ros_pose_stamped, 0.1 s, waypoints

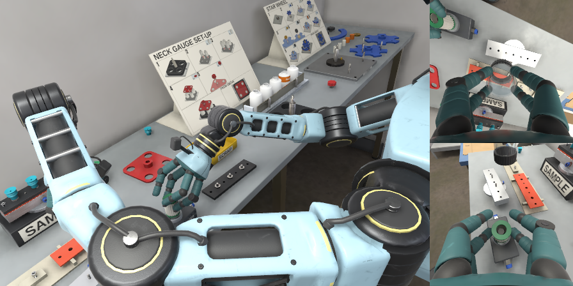R 506 219 92, 18 79 -58, 98 -22 0, 25, tips 19 -21 131, 19 21 131, -19 22 131, -19 -22 131. L 551 378 165, 0 0 -100, -35 94 0, 27, tips 20 22 130, 19 -22 130, -19 -24 130, -19 25 130. Base. Camera 28 540 608, 58 -60 -56, -76 -65 -9
right_pose: {position: {x: 0.5058, y: 0.2189, z: 0.0920}, orientation: {x: -0.695, y: -0.556, z: -0.356, w: 0.285}}
right_gripper: {position: 0.0253}
right_thumb: {thumb_x: 0.0186, thumb_y: -0.0210, thumb_z: 0.1311}
right_index: {index_x: 0.0186, index_y: 0.0205, index_z: 0.1309}
right_middle: {middle_x: -0.0186, middle_y: 0.0221, middle_z: 0.1315}
right_ring: {ring_x: -0.0186, ring_y: -0.0220, ring_z: 0.1312}
left_pose: {position: {x: 0.5509, y: 0.3775, z: 0.1650}, orientation: {x: 0.178, y: -0.984, z: -0.001, w: 0.001}}
left_gripper: {position: 0.0272}
left_thumb: {thumb_x: 0.0196, thumb_y: 0.0219, thumb_z: 0.1298}
left_index: {index_x: 0.0186, index_y: -0.0215, index_z: 0.1300}
left_middle: {middle_x: -0.0186, middle_y: -0.0240, middle_z: 0.1297}
left_ring: {ring_x: -0.0186, ring_y: 0.0250, ring_z: 0.1297}
base: {forward: 0.0000, left: 0.0000, turn_left: 0.000}

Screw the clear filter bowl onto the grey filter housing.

right_pose: {position: {x: 0.5051, y: 0.2192, z: 0.0878}, orientation: {x: -0.695, y: -0.556, z: -0.357, w: 0.283}}
right_gripper: {position: 0.0261}
right_thumb: {thumb_x: 0.0186, thumb_y: -0.0212, thumb_z: 0.1312}
right_index: {index_x: 0.0186, index_y: 0.0215, index_z: 0.1308}
right_middle: {middle_x: -0.0186, middle_y: 0.0081, middle_z: 0.1274}
right_ring: {ring_x: -0.0186, ring_y: -0.0082, ring_z: 0.1266}
left_pose: {position: {x: 0.5509, y: 0.3776, z: 0.1651}, orientation: {x: 0.179, y: -0.984, z: 0.001, w: 0.001}}
left_gripper: {position: 0.0116}
left_thumb: {thumb_x: 0.0177, thumb_y: 0.0042, thumb_z: 0.1237}
left_index: {index_x: 0.0256, index_y: 0.0085, index_z: 0.1160}
left_middle: {middle_x: -0.0126, middle_y: 0.0120, middle_z: 0.1097}
left_ring: {ring_x: -0.0126, ring_y: -0.0130, ring_z: 0.1097}
base: {forward: 0.0007, left: 0.0005, turn_left: 0.000}
